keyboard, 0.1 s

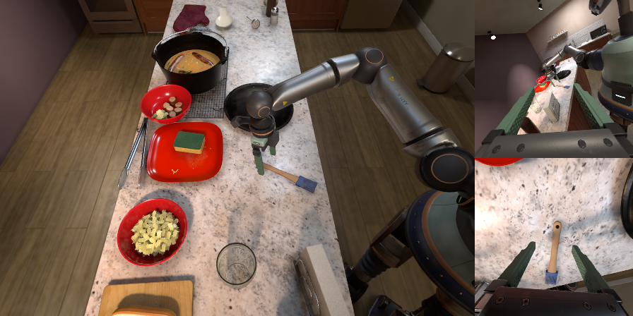R 83 686 454, 15 98 -10, 49 1 87, 75. L 416 395 -135, -38 7 92, 87 36 33, 80. Camera 1655, -1 83 56, 100 2 0

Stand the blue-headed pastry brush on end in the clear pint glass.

R> w1
